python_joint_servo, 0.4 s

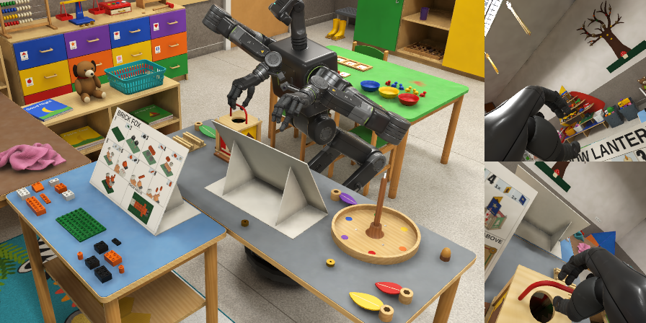R joints 134 0 -97 128 67 -98 128, 374 65 949, 34 0 -94, 94 2 34, 25, tips 15 26 124, 24 67 126, 6 67 126, -10 41 65, -22 40 57. L joints 144 104 -108 140 24 -73 65, 442 475 1072, 67 37 -64, -56 -31 -77, 46, tips 15 -16 124, 24 -77 125, 6 -77 125, -10 -41 66, -22 -39 60. Torso joints 171. Base. Camera 1268 1744 1812, -41 -76 -51, -88 47 2
right.servo_j([2.343, -0.006, -1.699, 2.241, 1.166, -1.713, 2.225])
right.gripper.move(0.025)
right.move_thumb(0.015, 0.026, 0.124)
right.move_index(0.024, 0.067, 0.126)
right.move_middle(0.006, 0.067, 0.126)
right.move_ring(-0.010, 0.041, 0.065)
right.move_little(-0.022, 0.040, 0.057)
left.servo_j([2.512, 1.812, -1.882, 2.445, 0.424, -1.267, 1.128])
left.gripper.move(0.046)
left.move_thumb(0.015, -0.016, 0.124)
left.move_index(0.024, -0.077, 0.125)
left.move_middle(0.006, -0.077, 0.125)
left.move_ring(-0.010, -0.041, 0.066)
left.move_little(-0.022, -0.039, 0.060)
torso.move(0.171)
base.move(0.000, 0.000, 0.000)

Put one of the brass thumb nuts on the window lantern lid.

right.servo_j([2.403, 0.013, -1.621, 2.234, 1.255, -1.726, 2.187])
right.gripper.move(0.026)
right.move_thumb(0.015, 0.026, 0.125)
right.move_ring(-0.010, 0.041, 0.066)
right.move_little(-0.022, 0.039, 0.059)
left.servo_j([2.513, 1.812, -1.881, 2.445, 0.425, -1.267, 1.127])
left.move_index(0.024, -0.078, 0.125)
left.move_middle(0.006, -0.078, 0.125)
left.move_little(-0.021, -0.039, 0.059)
